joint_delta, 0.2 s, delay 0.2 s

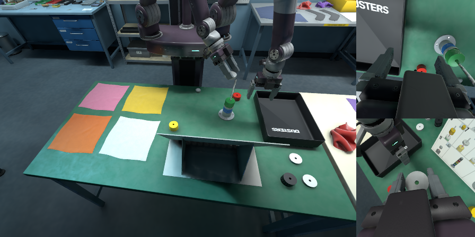R joints -58 21 28 103 -5 -17 3, 333 252 1082, 36 61 -70, 87 -50 0, 50. L joints 37 27 31 100 0 22 -37, 347 403 969, 0 0 -100, 0 -100 0, 94. Torso joints 811. Base. Camera 981 114 1503, -64 -12 -76, -14 99 -4

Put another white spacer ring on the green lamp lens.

R478535485448549528468490 L499499500501500500501500 B500500500
